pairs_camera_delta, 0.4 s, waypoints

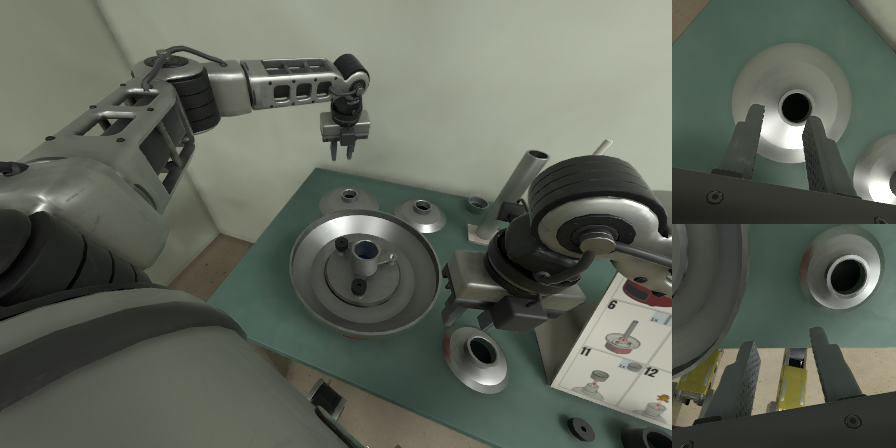R 186 134 317, 0 70 71, 99 10 -9, 41. L 15 -191 619, -5 43 90, 99 -12 12, 32. Base. Head 35 45. Camera 493, 0 -71 -71

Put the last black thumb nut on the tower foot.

R: position x=+141 y=+84 z=-22 rotation rx=-0.1 ry=-1.3 rz=-1.9 | L: position x=+0 y=+0 z=+0
